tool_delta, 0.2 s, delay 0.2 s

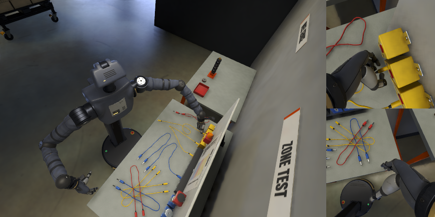R -348 1174 178, 24 77 59, 40 48 -78, 96, tips 15 -12 123, 21 106 124, 4 106 125, -13 107 122, -28 104 102. L 507 1255 613, 3 69 -72, -43 -65 -63, 14, tips 17 -27 106, 17 -67 108, 7 -44 74, -10 -40 66, -21 -40 59. Base. Camera 1311, 9 82 57, 99 -11 0

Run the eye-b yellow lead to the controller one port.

R500500500t500500500i500500500m500500500r500500500l500500500 L495504460500500500501t500500500i500500500m500500500r500500500l500501501 B500500500
